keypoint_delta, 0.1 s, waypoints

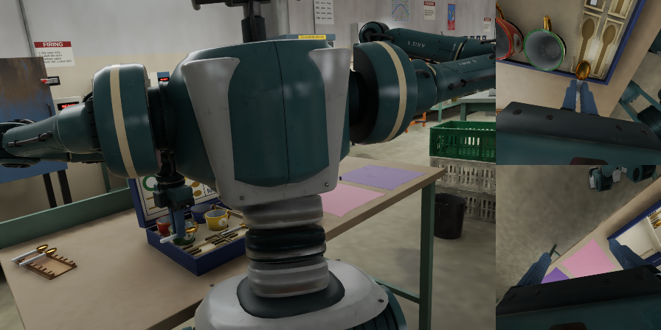R 323 141 949, 0 100 0, -98 0 -20, 110. L -204 355 820, 0 100 0, 65 0 -76, 9. Base. Camera 449, -2 24 97, 100 10 0

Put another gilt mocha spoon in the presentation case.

R500500500500501500500500500 L550501530498500504503501497 B500501500
